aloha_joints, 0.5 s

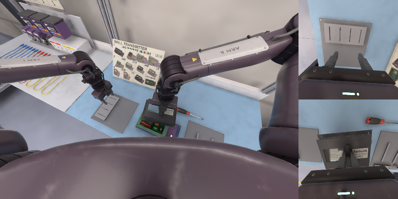R joints 107 26 -112 125 -70 4 20, 346 -70 192, 0 0 -100, -23 -97 0, 14. L joints 103 53 -122 107 -67 1 27, 447 265 134, 0 0 -100, 91 -41 0, 64. Torso joints 865. Base. Head 0 60. Camera 123 1 693, 49 0 -87, 0 -100 0
[1.791, 0.932, -2.133, 1.864, -1.161, 0.016, 0.477, 0.58, 1.864, 0.454, -1.949, 2.179, -1.222, 0.070, 0.353, 0.12, 0.865, 0.000, 0.000, 0.000, 0.001, 1.051]

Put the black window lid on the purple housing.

[1.796, 0.932, -2.131, 1.867, -1.166, 0.019, 0.480, 0.58, 1.793, 0.305, -1.960, 2.186, -1.186, -0.008, 0.688, 0.00, 0.864, 0.000, 0.000, 0.000, 0.002, 1.051]
